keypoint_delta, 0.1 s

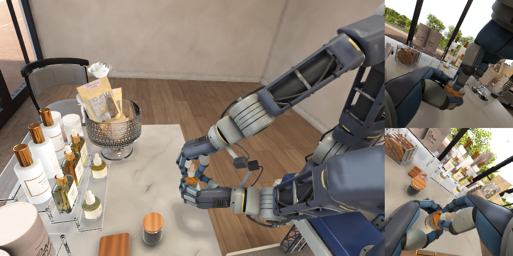R 50 402 392, 0 100 0, -99 0 13, 15, tips 13 25 104, 20 52 105, 5 53 105, -8 36 47. L 51 427 388, -59 23 77, 80 0 61, 34, tips 12 -14 105, 17 -59 105, 3 -61 106, -11 -59 101. Camera 539, 7 55 83, 99 -13 0

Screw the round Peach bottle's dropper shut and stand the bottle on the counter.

R500500500485500499514500502t500506498i499499500m500496498r500499501 L500500499488499491512499510t502472492i500515496m500510497r500502500
